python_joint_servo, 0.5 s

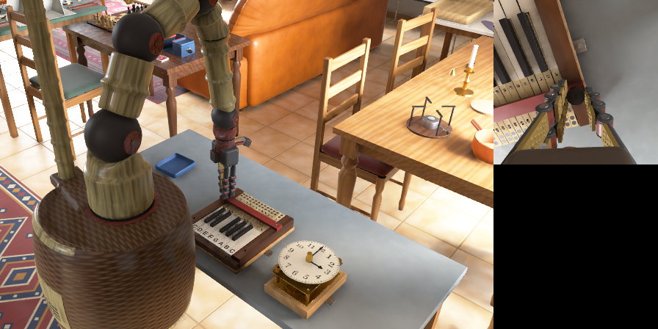R joints -18 29 36 104 -1 11 -154, 464 144 86, 0 0 -100, 12 99 0, 25. Torso joints 340. Base. Camera -385 -969 1095, 54 64 -54, 77 -64 2
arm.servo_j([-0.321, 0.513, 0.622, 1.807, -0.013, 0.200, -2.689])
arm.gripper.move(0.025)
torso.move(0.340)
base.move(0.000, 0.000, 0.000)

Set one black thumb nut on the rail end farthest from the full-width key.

arm.servo_j([-0.324, 0.521, 0.623, 1.799, -0.016, 0.196, -2.683])
arm.gripper.move(0.000)
